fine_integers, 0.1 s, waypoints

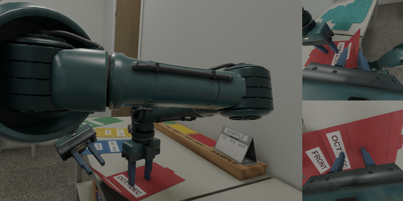R 374 -147 13, 0 0 -100, 98 -21 0, 49. L 261 -76 68, 4 -87 -49, -89 20 -41, 30. Base. Camera -84 -506 340, 80 59 -15, 60 -80 7
37403,-14736,1340,-24428,-19740,-81,4946,26146,-7597,6838,12498,-19965,11938,2988,0,0,0

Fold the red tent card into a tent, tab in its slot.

37332,-14685,1060,-24331,-19880,-31,4964,30647,-8593,4838,13285,-18907,10124,2974,-1,-16,5
